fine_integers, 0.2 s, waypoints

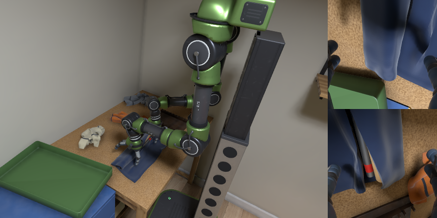R 364 -52 69, 36 -5 -93, 92 -13 37, 124, tips 0 -71 145, 12 70 147, -12 70 147. L 381 165 69, 36 -5 -93, -92 13 -36, 124, tips 0 71 145, 12 -70 146, -12 -70 146. Base. Camera -36 956 939, 25 -81 -52, -92 -37 13
36413,-5238,6944,21388,18636,3528,12386,0,-7113,14541,1151,6991,14688,-1152,6976,14677,38147,16533,6851,-18830,21694,-4020,12402,0,7101,14527,1152,-7008,14637,-1152,-7013,14637,0,0,0

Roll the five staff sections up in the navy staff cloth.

34835,-5333,6944,21452,18690,3511,12399,0,-7120,14536,1152,6971,14705,-1152,6908,14651,37107,16977,6851,-18940,21830,-3795,12465,0,7168,14522,1151,-7019,14607,-1152,-7024,14607,8,6,0
